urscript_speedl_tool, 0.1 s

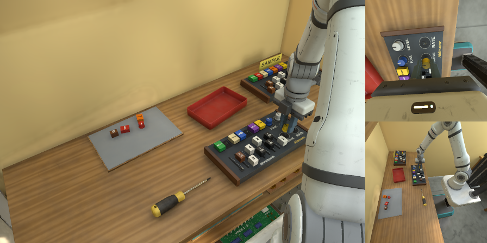R 302 619 659, 0 100 0, 54 0 -84, 20. Base. Camera 1541, -4 66 75, 100 6 0

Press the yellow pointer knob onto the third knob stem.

speedl(in_tool([0.000, 0.000, 0.039, 0.00, 0.00, 0.00]), a=5)
rq_move(254)
set_base([0.000, 0.000, 0.00])
